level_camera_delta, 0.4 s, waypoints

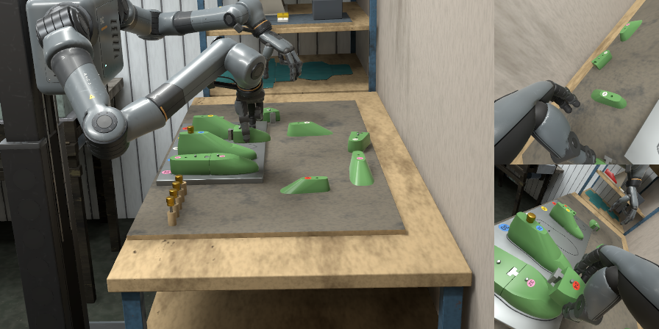R -23 509 1736, 1 100 0, 8 -1 100, 43, tips 16 16 124, 26 77 125, 6 74 125, -13 42 57. L 80 463 2185, 0 100 0, -92 0 40, 74, tips 17 -1 123, 28 -92 125, 6 -92 125, -13 -40 66. Base. Camera 634, -1 32 95, 100 4 0

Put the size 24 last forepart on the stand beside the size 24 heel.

R485499642500499500486t502520497i499490498m500492498r500499500 L500500500500500500501t500500500i500500500m500499500r500500500
